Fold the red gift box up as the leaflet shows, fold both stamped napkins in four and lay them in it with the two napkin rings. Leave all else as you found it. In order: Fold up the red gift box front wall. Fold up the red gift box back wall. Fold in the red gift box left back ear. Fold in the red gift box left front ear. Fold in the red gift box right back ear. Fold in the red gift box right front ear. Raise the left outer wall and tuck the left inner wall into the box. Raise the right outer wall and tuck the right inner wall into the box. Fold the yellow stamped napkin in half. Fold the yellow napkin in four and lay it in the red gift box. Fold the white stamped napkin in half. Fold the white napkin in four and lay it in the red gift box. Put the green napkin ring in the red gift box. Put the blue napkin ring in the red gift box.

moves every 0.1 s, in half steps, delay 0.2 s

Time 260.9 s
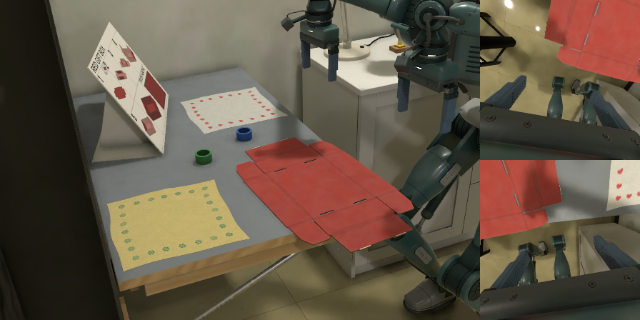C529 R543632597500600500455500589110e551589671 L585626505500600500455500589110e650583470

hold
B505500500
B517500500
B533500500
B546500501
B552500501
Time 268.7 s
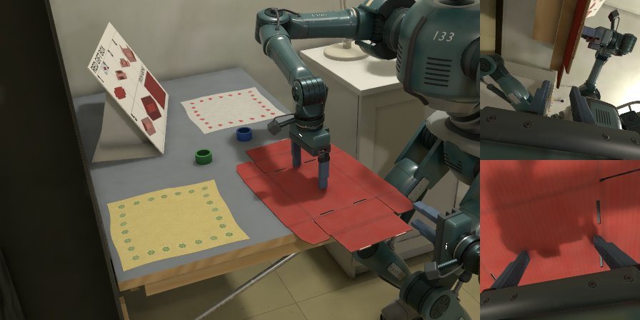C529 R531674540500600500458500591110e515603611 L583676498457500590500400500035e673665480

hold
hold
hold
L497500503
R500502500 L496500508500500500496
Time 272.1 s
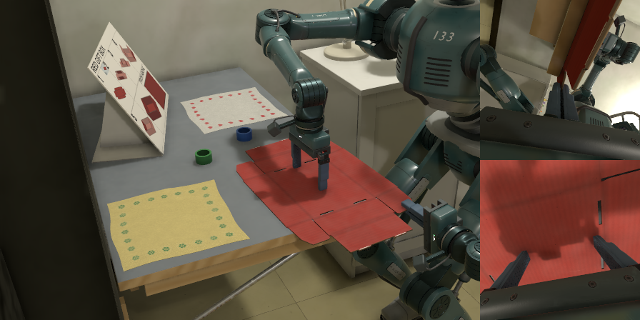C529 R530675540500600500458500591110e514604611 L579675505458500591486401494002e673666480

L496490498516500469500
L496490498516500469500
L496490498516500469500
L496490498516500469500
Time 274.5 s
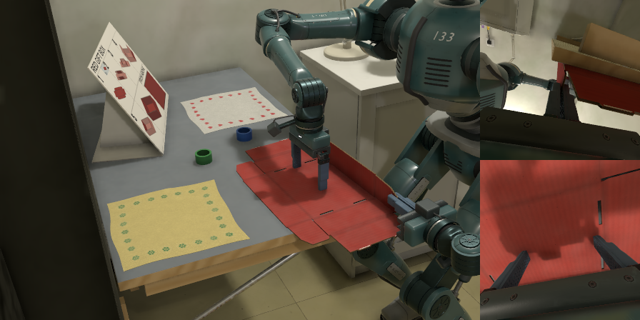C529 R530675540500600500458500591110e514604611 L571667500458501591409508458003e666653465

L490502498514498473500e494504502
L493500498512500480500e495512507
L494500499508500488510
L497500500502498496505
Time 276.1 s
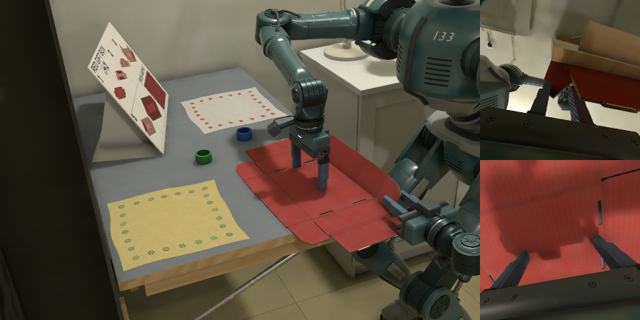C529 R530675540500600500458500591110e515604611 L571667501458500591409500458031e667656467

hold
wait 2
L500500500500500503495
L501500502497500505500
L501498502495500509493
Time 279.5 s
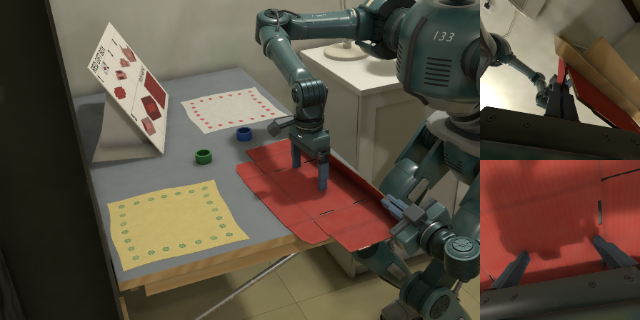C529 R530675540500600500458500591110e514604611 L567668499458500591421550464002e662653463

L494502499506498488500
L496500501502498493500
hold
hold
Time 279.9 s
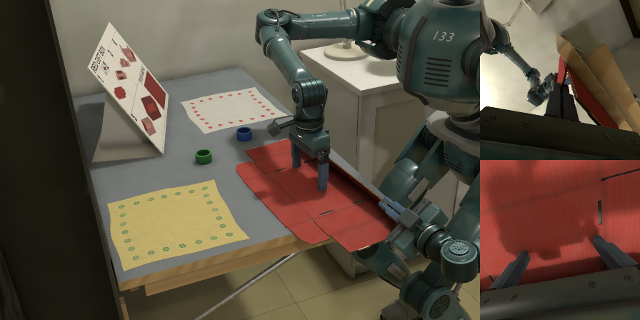C529 R530675540500600500458500591110e514604611 L566669498458500591428561467002e661653463

L500500503500500503500
L500498503498500507500
L504496505494500515500
L505496506490498523500
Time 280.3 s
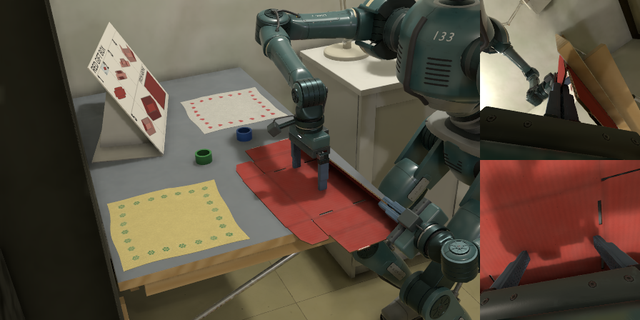C529 R530675540500600500458500591110e514604611 L566669498458500591427559466002e661653463

L507494505489500527500
L507494505489500527500
L507496505489500527500
L508496507487500529500
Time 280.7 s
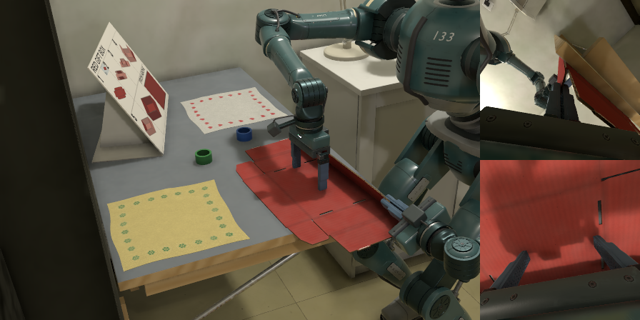C529 R530675540500600500458500591110e514604611 L567668499458500591419545462002e662653464

L508496507487500529500
L508496507487500529500
L508498507487500529500
L509498505487500529500
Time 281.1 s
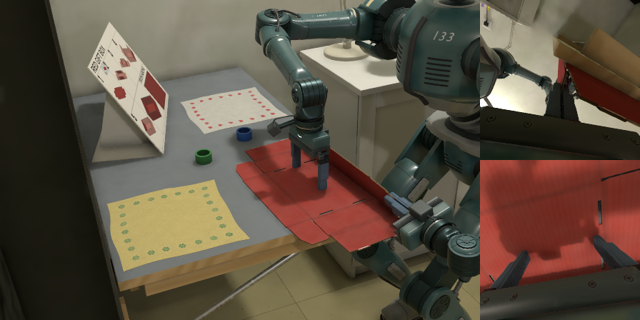C529 R530675540500600500458500591110e514604611 L569667500458500591411521459002e665655466

L509500505489500527500
L507500505489500524500
L505500503491500518500
L503498503496500511534
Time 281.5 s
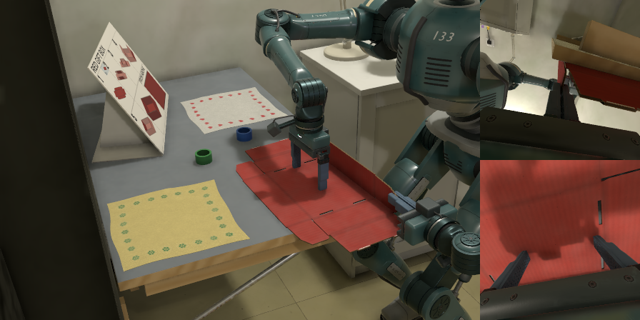C529 R530675540500600500458500591110e514604611 L571667501458500591409499458002e667656467

hold
L500500500498500501500
L500502500
hold
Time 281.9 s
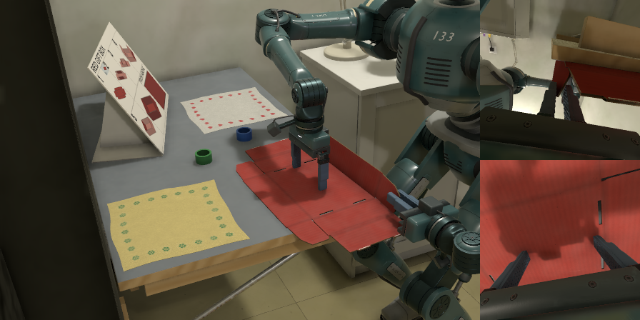C529 R530675540500600500458500591110e514604611 L572666501458500591409493458023e667657468

hold
hold
hold
L502500493
L506498488
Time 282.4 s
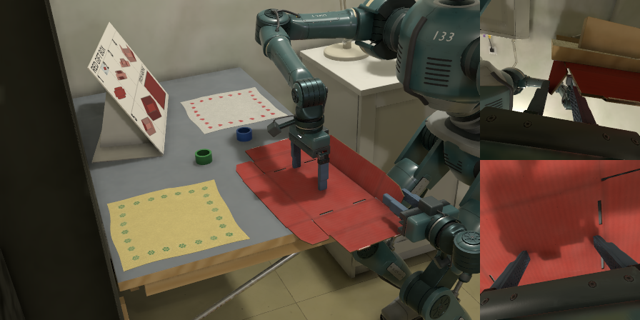C529 R530675540500600500458500591110e514604611 L572667501458500591409493458036e668656468

L512496480
L515494475
L515492475
L515492483497502503497
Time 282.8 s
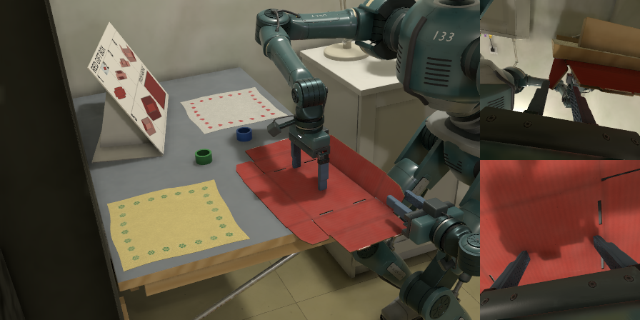C529 R530675540500600500458500591110e514604611 L574666497458500591409493458036e669655467

L514490491488508507500
L516488500479514512497
L515486506474516516500
L517486512474516516500
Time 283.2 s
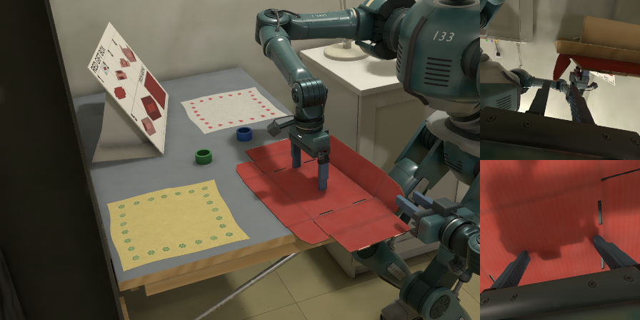C529 R530675540500600500458500591110e514604611 L577663495463506593408485464031e670651465

L515484516474514516500
L514484517474516516495
L512484518476516515500
L512486518476516515500
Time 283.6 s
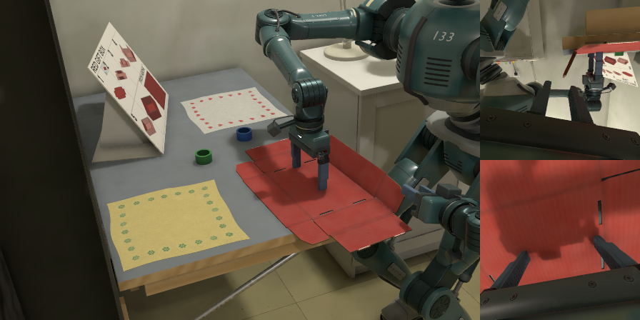C529 R530675540500600500458500591110e514604611 L581660498472521594407468479026e670647462

L513486516476516515500
L513486516474516516495
L511486517474516516500
L509486518476516515500
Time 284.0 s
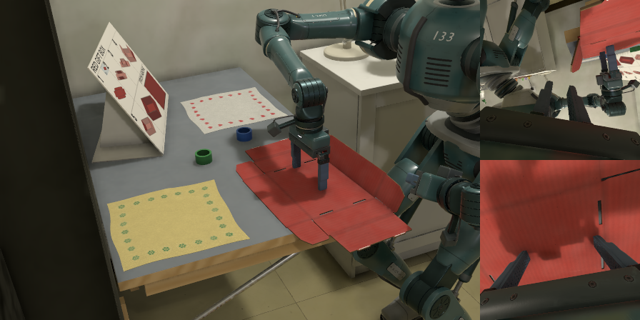C529 R530675540500600500458500591110e514604611 L584657502480536591410456498021e669643460

L508488519476514515500
L505492519477514516495
L502496519477516516500
L499500521474516516500
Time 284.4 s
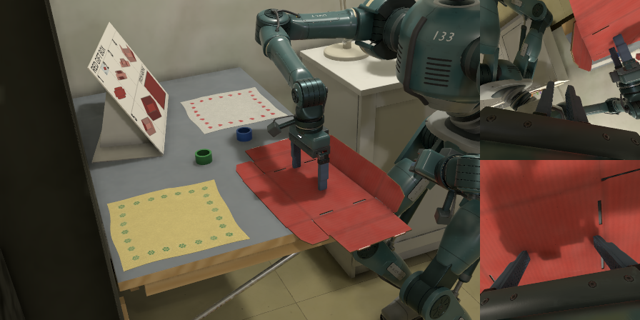C529 R530675540500600500458500591110e514604611 L585654506485551585417447517016e668640458

L495502522474516516500
L492506522476516515495
L488512523476516515500
L485516525474514516500
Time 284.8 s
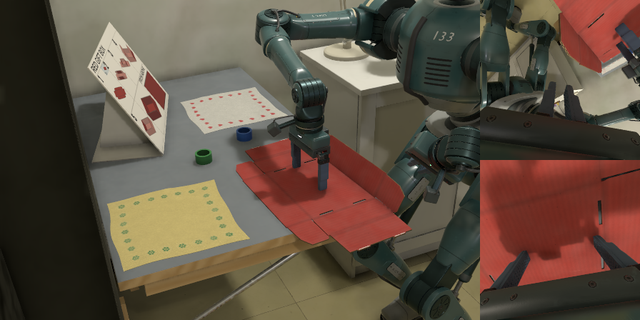C529 R530675540500600500458500591110e514604611 L585655511489565575426443537011e662641456

L483518527474514516500
L483518527476516515497
L481516528476516515500
L480518529476514515500
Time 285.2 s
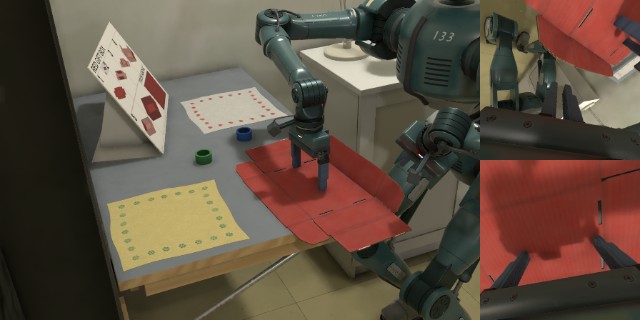C529 R530675540500600500458500591110e514604611 L582658516488575565437444554007e655644456

L480518529474514516500
L481516528474516516497
L482514525477516516500
L482514522480514514500
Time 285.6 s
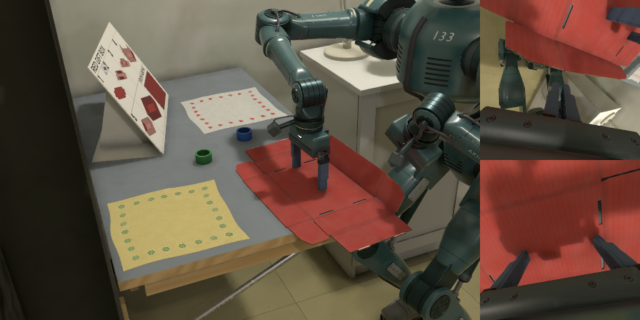C529 R530675540500600500458500591110e514604611 L577662523486586549452451573000e639650458

L487512519485510510500
L492506512489506506500
L497502505
L498502501498500501500
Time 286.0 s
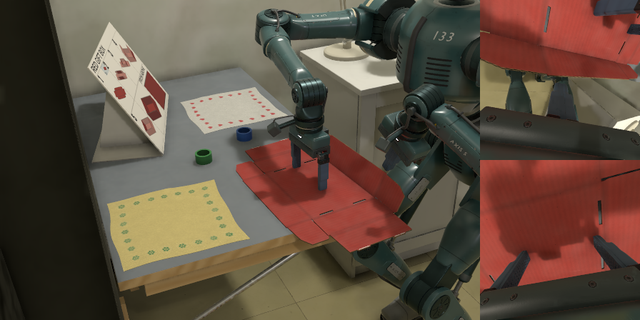C529 R530675540500600500458500591110e514604611 L574665527483590539462457582000e631652460

hold
hold
L496500498
L492500496
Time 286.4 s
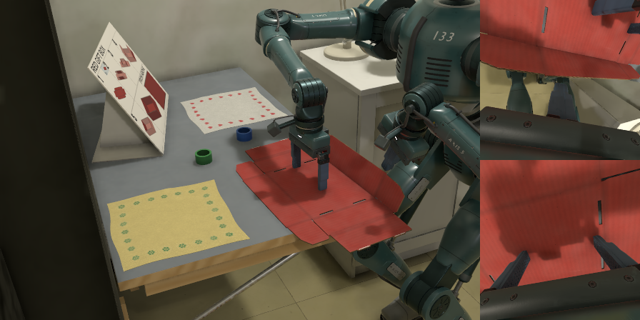C529 R530675540500600500458500591110e514604611 L574665527482591538462458582000e631652460

L484500493
L478500489
L476500489
L474498487
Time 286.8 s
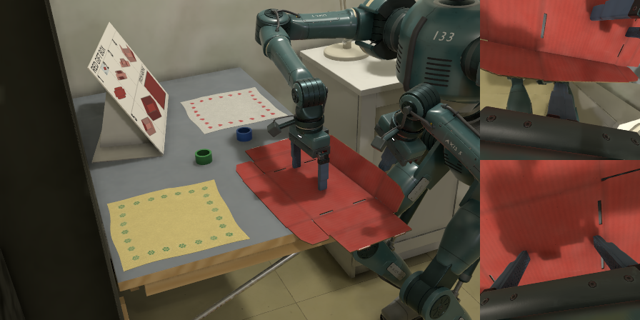C529 R530675540500600500458500591110e514604611 L571665526482591538462458582000e630652460

L471500487
L471502487
L471502487
L471502487
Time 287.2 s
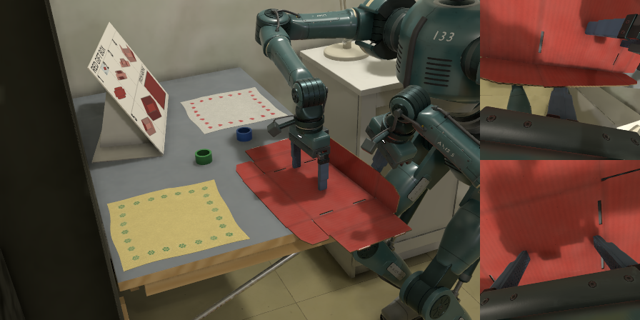C529 R530675540500600500458500591110e514604611 L565665523482591538462458582000e626651461

L473506489
L474510487
L476514489
L478514489
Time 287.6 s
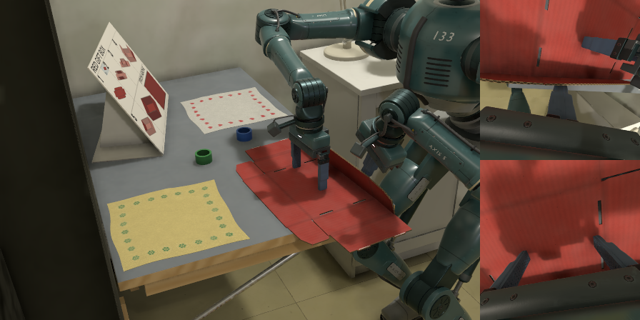C529 R530675540500600500458500591110e515604611 L560666520482591539462458582000e624651462

L484512493
L492508496
L496504498
L496502498
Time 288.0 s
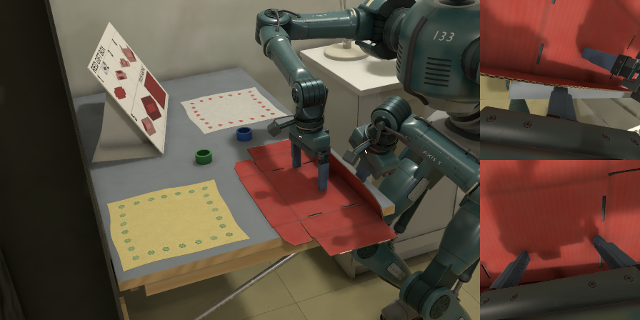C529 R530675540500600500458500591110e514604611 L557668519482591538462458582000e623652462

hold
hold
L494506499
L492510496
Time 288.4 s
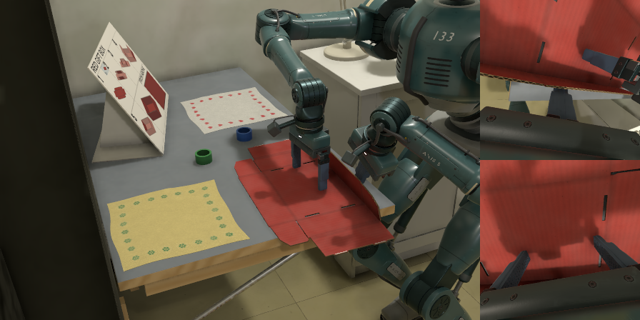C529 R530675540500600500458500591110e514604611 L556668519482591538462458582000e623652462

L493508498
hold
hold
hold
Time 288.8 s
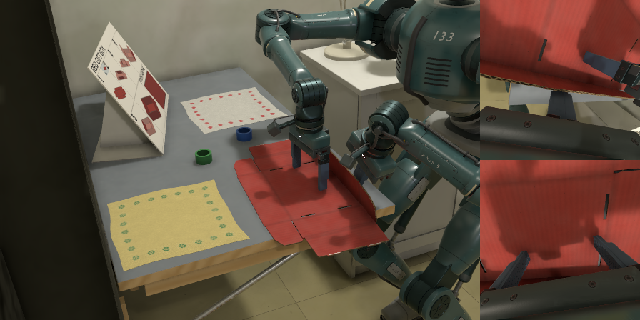C529 R530675540500600500458500591110e514604611 L555670518482591538462458582000e623652462

L496506498
L495510497
L495508497
L496504498
hold
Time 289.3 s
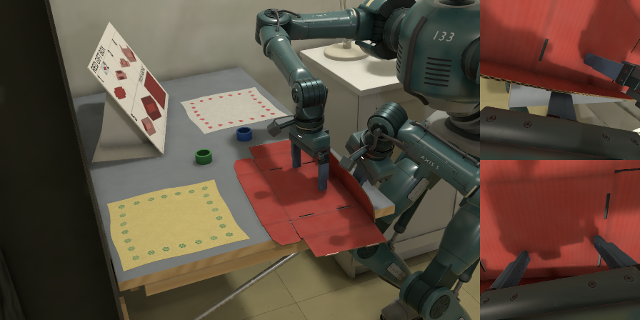C529 R530675540500600500458500591110e514604611 L555671518482591538462458582000e623653463

hold
L497506500
L494510499
hold
L497504500
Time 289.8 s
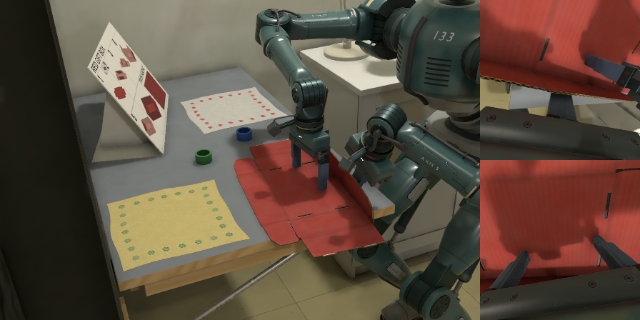C529 R530675540499600500458500591110e514604611 L554672518482591538462458582000e624653463

hold
hold
hold
L497506500
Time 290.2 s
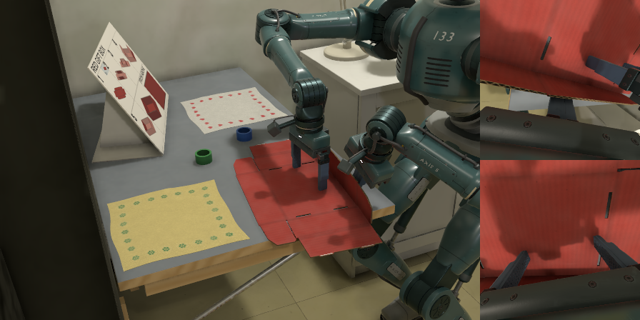C529 R530675540499600500458500591110e514604611 L554672518482591538462458582000e624653463

L496510498
hold
hold
hold
hold
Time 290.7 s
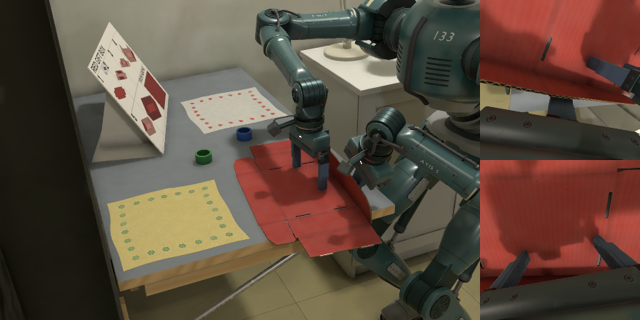C529 R530675540499600500458500591110e514604611 L554673518482591539462458582000e624653463

hold
L500502500
L504500502
L511498504
L517496505
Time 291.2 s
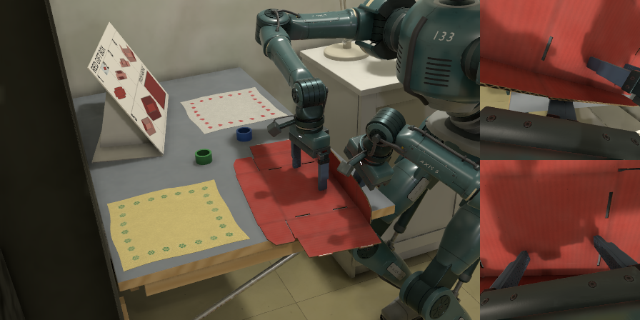C529 R530675540500600500458500591110e514604611 L554673518482591538462458582000e624653463

L520492502500502500500
L520486499500506500500
R501506502 L519476498500514500500
R501504502 L516470495500520500500
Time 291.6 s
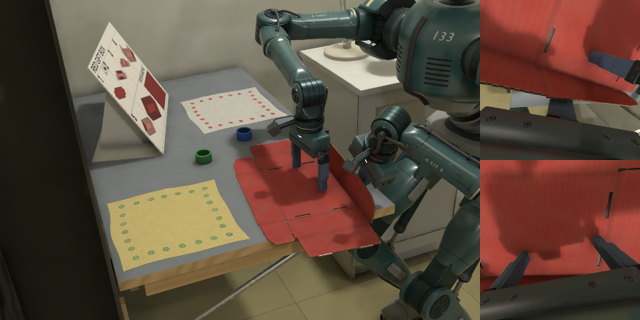C529 R530675540500600500458500591110e514604611 L558672518482591538463458583000e626653462

R501496502 L515468493500522500500
R500490500502500499500 L512472493500518500500
R491490495500510500500 L509480495500514500500
R480494491500520500500 L506488498500508500500
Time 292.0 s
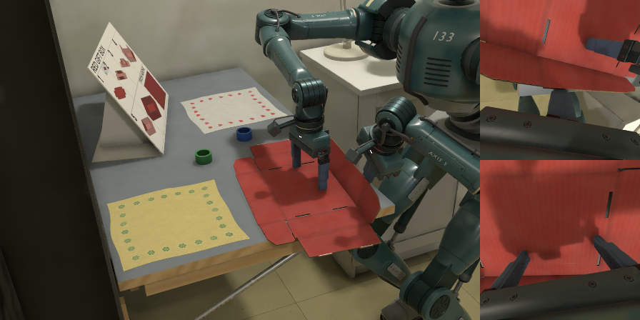C529 R530675540500600500458500591110e514604611 L561666517487591540473458587000e626650460

R476498489500526500500 L502494499500504497500
R478500489500526500500
R487504493500516500500 L500500500500500500500
R495508497
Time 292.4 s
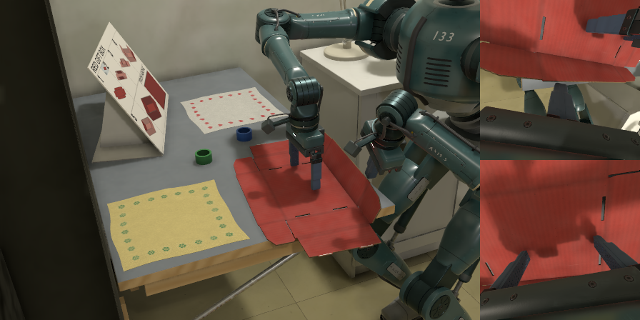C529 R526674538500600500473500596110e515604610 L562663517491591541479458588000e624648460

R497512500
R500512500498500501500
R500512500
R500514500
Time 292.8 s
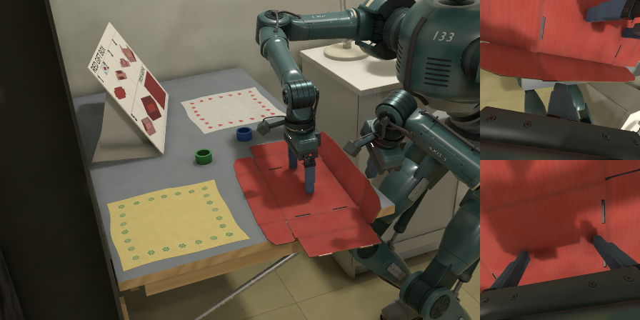C529 R525675537500600500477500597110e515604609 L562663517490591541479458588000e624648460

R500516500
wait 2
R500520503 L496500498
R500522503502500499500 L490500498
L485500497
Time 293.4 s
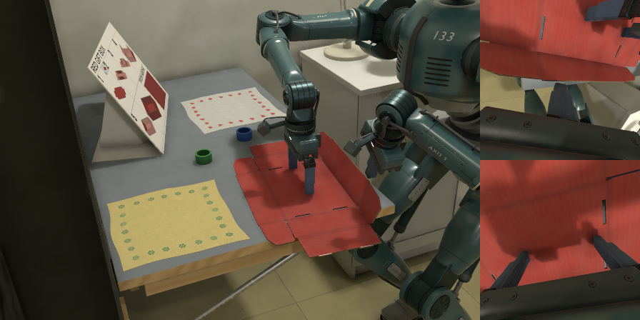C529 R525675537500600500477500597110e515605609 L562663517490591541479458588000e624648460

L478498495
L474498493
L474498493
L474500493
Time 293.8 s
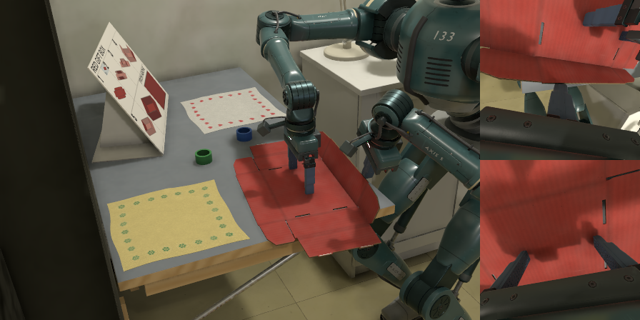C529 R525675537500600500477500597110e515605609 L559662516490591541479458588000e621648460

L472500494
L471502493
L471504493
L472508494
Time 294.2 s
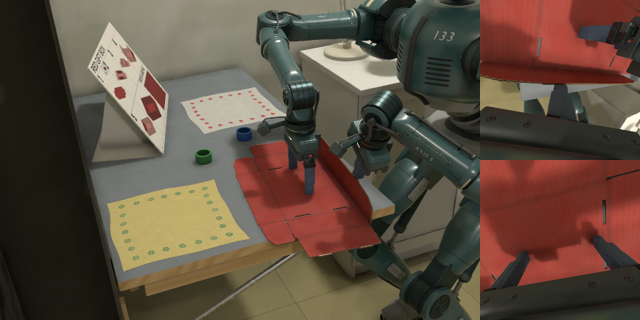C529 R525675537500600500477500597110e515605609 L554662515491591541479458588000e617648462

L475512495
L477514493
L478514495
L483512495
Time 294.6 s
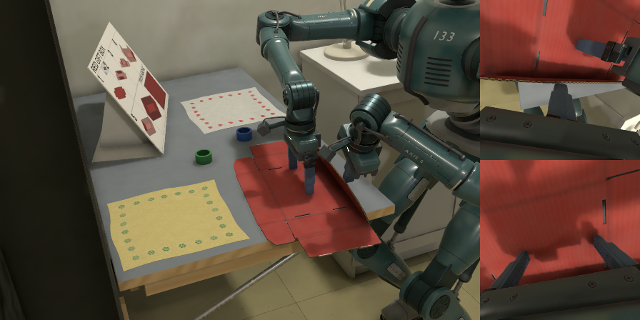C529 R525675537500600500477500597110e515605609 L549664513491591541479458588000e614648463

L489510496
hold
hold
hold
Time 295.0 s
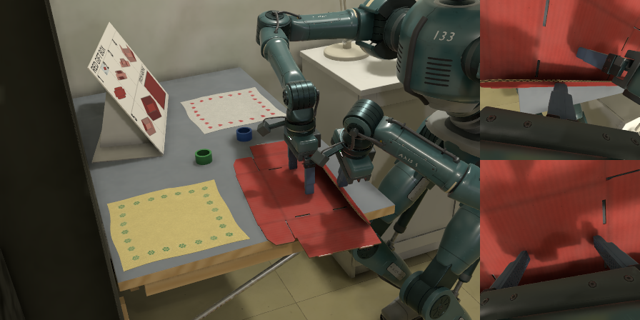C529 R525675537500600500477500597110e515605609 L546665513491591541479458588000e613648463

L493508498
L490512498
L490514498
L490514498
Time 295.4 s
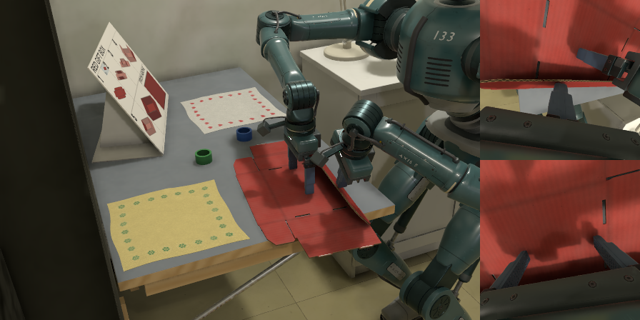C529 R525675537500600500477500597110e515605609 L545666513490591541479458588000e613648464

L489516496
L489516496
L490516498
hold
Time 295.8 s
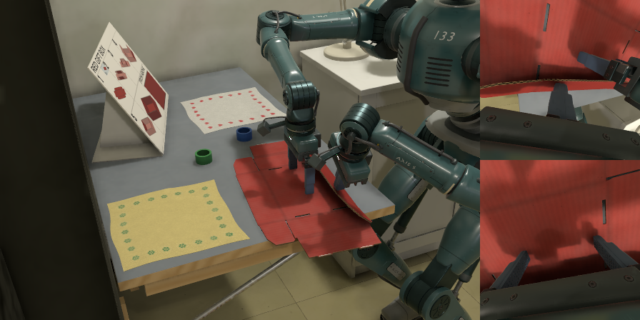C529 R525675537500600500477500597110e515605609 L544667512491591541480458588000e613648464

hold
hold
hold
hold
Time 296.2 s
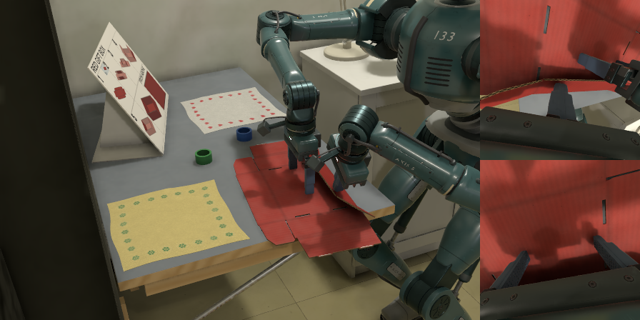C529 R525675537500600500477500597110e515605609 L544668512491591541480458588000e613649464

hold
hold
hold
hold
